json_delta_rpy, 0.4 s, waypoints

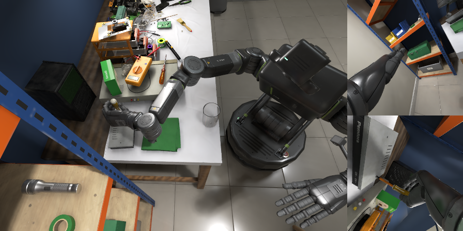R 764 -437 883, -35 -90 -25, 94 -34 -10, 14, tips 15 31 124, 21 59 125, 3 61 124, -13 59 121, -27 58 110. L 558 228 879, 39 -14 -91, -85 31 -42, 30, tips 56 -104 75, 27 -144 97, 5 -154 101, -18 -145 98, -39 -121 88. Camera 847 73 1530, -30 -42 -86, -74 67 -7

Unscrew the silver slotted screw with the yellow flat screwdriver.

{"right": {"position": {"x": -3.4, "y": -0.6, "z": -1.2}, "rotation": {"roll": 0.6, "pitch": -0.4, "yaw": 22.9}, "grip": 0.00, "thumb": {"thumb_x": 1.5, "thumb_y": 40.9, "thumb_z": -21.0}, "index": {"index_x": -1.1, "index_y": -28.8, "index_z": -15.0}, "middle": {"middle_x": 1.2, "middle_y": -11.0, "middle_z": -5.1}, "ring": {"ring_x": 1.4, "ring_y": -6.8, "ring_z": -3.1}, "little": {"little_x": 0.1, "little_y": 0.0, "little_z": 0.0}}, "left": {"position": {"x": -0.5, "y": -0.8, "z": 0.4}, "rotation": {"roll": 0.1, "pitch": 0.0, "yaw": 0.0}, "thumb": {"thumb_x": -0.4, "thumb_y": 0.1, "thumb_z": -0.7}, "index": {"index_x": 0.2, "index_y": 0.1, "index_z": -0.2}, "middle": {"middle_x": 0.0, "middle_y": -1.0, "middle_z": -0.9}, "ring": {"ring_x": -0.1, "ring_y": 0.1, "ring_z": 0.1}, "little": {"little_x": -0.5, "little_y": -2.3, "little_z": -3.1}}}
